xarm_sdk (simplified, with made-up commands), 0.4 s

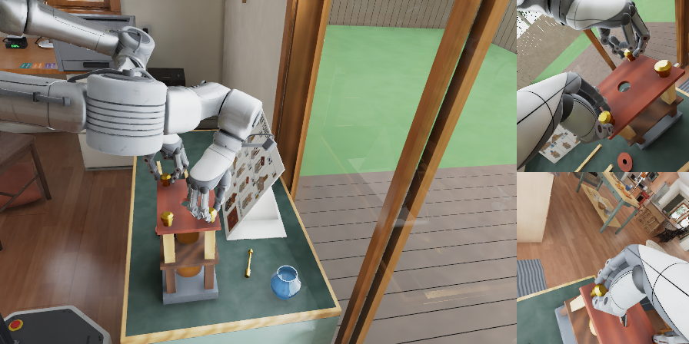R 605 -180 288, 0 0 -100, -78 -63 0, 20, tips 15 31 134, 26 67 136, 7 68 135, -11 43 70. L 511 -35 287, 0 0 -100, -98 20 0, 20, tips 15 -32 134, 26 -68 135, 7 -68 135, -11 -43 70. Base. Camera 518 -844 866, 23 79 -57, 97 -21 9
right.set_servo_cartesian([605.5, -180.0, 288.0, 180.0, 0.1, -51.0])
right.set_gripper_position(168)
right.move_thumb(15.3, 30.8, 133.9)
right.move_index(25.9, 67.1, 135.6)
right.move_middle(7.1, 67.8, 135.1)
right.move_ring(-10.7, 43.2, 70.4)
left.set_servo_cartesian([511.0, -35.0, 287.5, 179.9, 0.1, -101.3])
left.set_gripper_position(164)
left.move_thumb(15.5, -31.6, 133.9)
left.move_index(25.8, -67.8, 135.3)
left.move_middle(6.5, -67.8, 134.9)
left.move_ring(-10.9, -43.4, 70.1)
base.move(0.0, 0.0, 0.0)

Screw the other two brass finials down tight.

right.set_servo_cartesian([604.7, -179.8, 284.9, 179.9, 0.0, -79.0])
right.set_gripper_position(36)
right.move_thumb(17.5, 52.4, 127.2)
right.move_index(23.6, 55.6, 132.0)
right.move_middle(6.3, 57.8, 131.2)
right.move_ring(-10.7, 43.2, 65.2)
left.set_servo_cartesian([510.6, -34.7, 284.6, 179.9, 0.2, -129.0])
left.set_gripper_position(33)
left.move_thumb(17.4, -55.5, 125.4)
left.move_index(23.7, -54.6, 131.2)
left.move_middle(6.1, -56.3, 130.4)
left.move_ring(-10.9, -43.4, 65.9)
base.move(0.1, 0.1, 0.0)
